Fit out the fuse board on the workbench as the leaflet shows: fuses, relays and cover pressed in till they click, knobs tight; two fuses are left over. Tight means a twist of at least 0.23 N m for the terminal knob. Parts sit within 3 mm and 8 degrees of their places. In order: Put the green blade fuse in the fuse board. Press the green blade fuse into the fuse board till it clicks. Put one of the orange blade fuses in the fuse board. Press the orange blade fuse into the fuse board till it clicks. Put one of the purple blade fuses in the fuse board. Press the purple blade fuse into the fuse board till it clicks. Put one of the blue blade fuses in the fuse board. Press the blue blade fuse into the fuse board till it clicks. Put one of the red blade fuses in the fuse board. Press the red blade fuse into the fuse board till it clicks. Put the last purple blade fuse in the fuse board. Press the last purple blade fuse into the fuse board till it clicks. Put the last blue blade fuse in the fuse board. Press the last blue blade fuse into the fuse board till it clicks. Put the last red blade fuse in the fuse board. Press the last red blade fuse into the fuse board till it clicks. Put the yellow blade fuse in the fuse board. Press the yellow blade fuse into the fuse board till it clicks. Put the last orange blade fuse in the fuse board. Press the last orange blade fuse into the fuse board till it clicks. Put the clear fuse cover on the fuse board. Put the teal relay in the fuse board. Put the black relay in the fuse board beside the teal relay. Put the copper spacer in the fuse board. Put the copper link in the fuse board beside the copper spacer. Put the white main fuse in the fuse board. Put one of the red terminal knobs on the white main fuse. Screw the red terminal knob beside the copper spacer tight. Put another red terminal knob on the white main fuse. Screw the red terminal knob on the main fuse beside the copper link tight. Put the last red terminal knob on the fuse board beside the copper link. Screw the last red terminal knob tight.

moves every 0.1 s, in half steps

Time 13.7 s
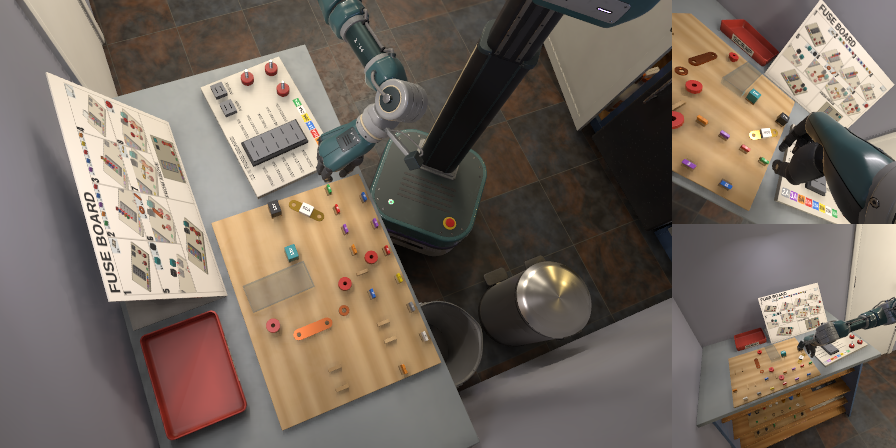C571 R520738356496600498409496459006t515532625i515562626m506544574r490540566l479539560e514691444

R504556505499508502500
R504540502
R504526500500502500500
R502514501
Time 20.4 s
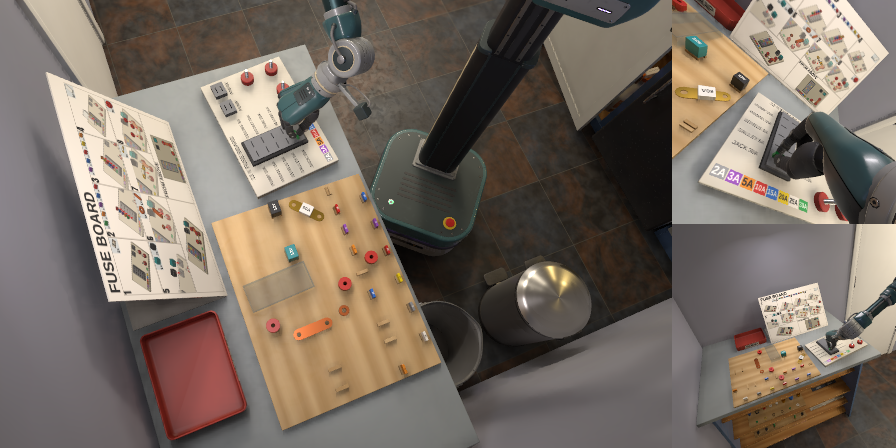C571 R500747385495600498409494458000t516540624i517555626m506545563r490543556l478542551e503657464

R504514502t503520492
R504516502
R501514503m500500499r500500499l500501499
hold
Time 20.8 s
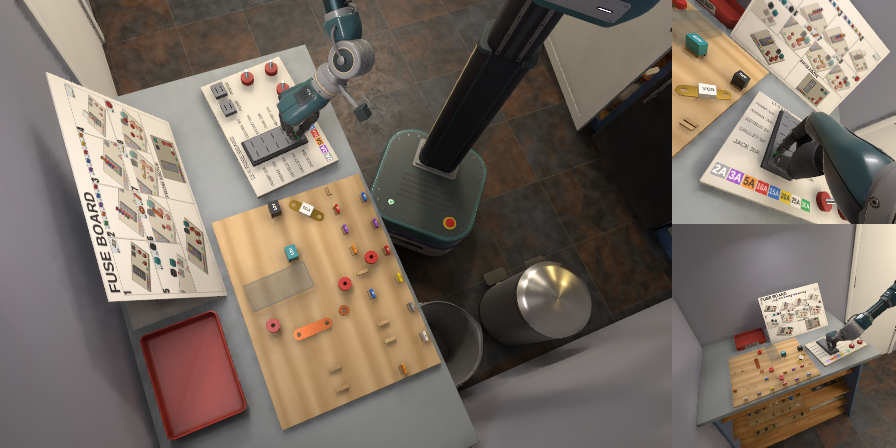C571 R500748385495600497409494458000t516541624i518554626m506545563r490543556l478542551e503659464

R502504501
R503500499
hold
hold
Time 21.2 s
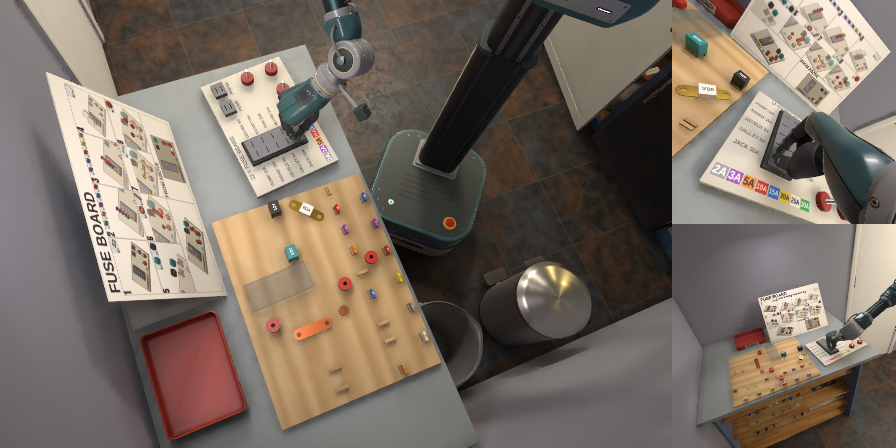C571 R500748385495600498409494458000t516540624i518554626m506545563r490543556l478542551e503658464

R503500499t502510497i501489496
R502498501t500501500i500499500
Rt500499500i500501500
R503498499t500499500i500502500
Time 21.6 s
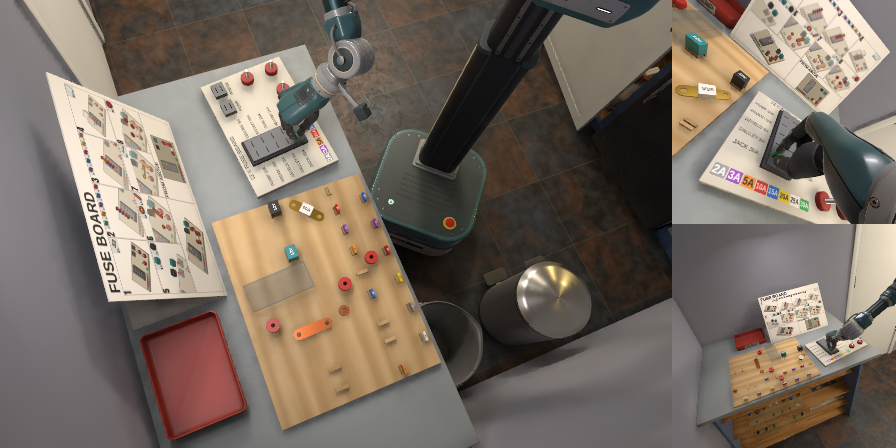C571 R500748385495600498409495458000t516538625i518556626m506545563r490543556l478542551e503658464

R503496499t500499499i500502499
R503494499t500498499i500503499
R502484501t500494500i499506500m500499504r500499504l500498503
R504476502t500494500i498505500m500499506r500499503l500499503
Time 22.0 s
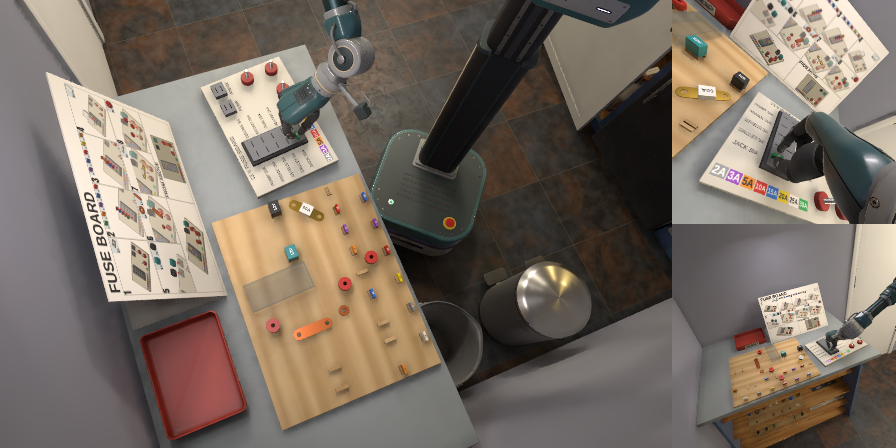C571 R500746385495600498409495458002t515535624i518559625m506545564r490542556l478542551e502656464

R517480507t500496500m500500506r500498506l501498506
R527490512t500499500m500501504r500499504l501499503
R522500509i499500500m500501504l500500503
R512508504m500500502r500500502l500500502
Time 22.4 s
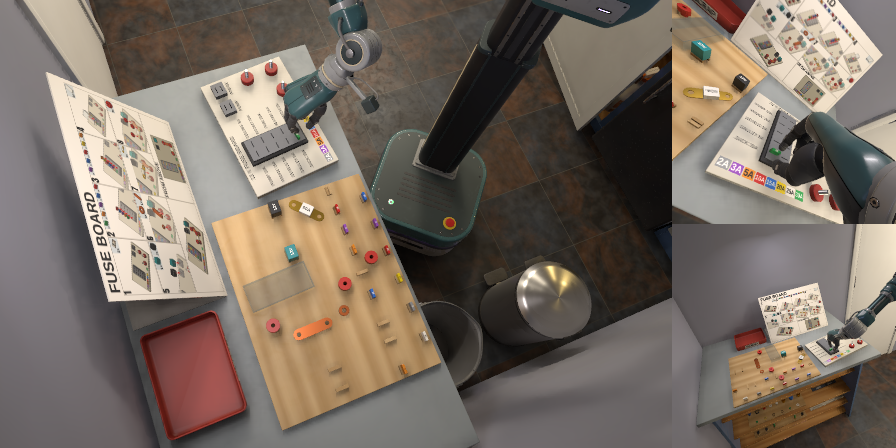C571 R503744387495600498409495458007t515531624i516562625m507545570r490541562l478540556e501652463

R504518500m500500502r500500502
R502522501m500500502r500500502
R503516499r500500502l501500501
R504510502
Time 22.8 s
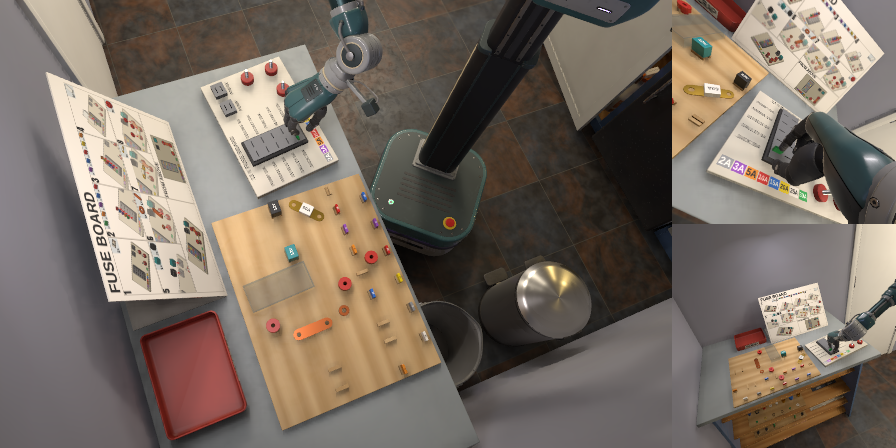C571 R503746386494600497409493458007t515532624i515562625m507545573r490541565l478540558e503657465

R504500502i500499500m500499501
R504488502501500498500r500499501l500499501
R502478501
R504474502
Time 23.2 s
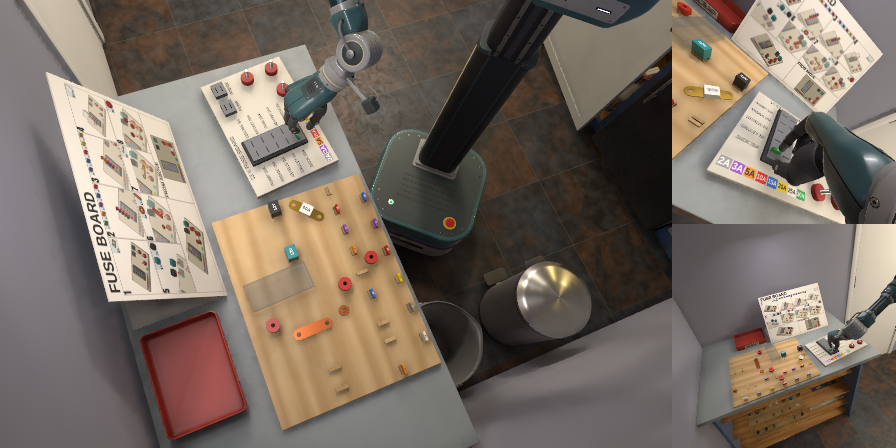C571 R503744387495600497409494458006t515532624i515562625m507544574r490540566l479539559e501653463

R504482500
hold
hold
hold
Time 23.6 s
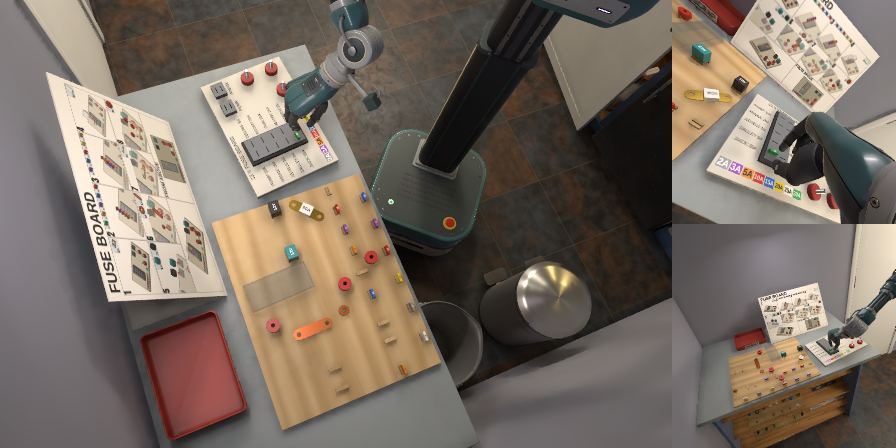C571 R504742387495600497409494458006t515532624i515561625m507544574r490540566l479539560e500649461

R502486501
R505474496
R515470476
R523474456500502500500
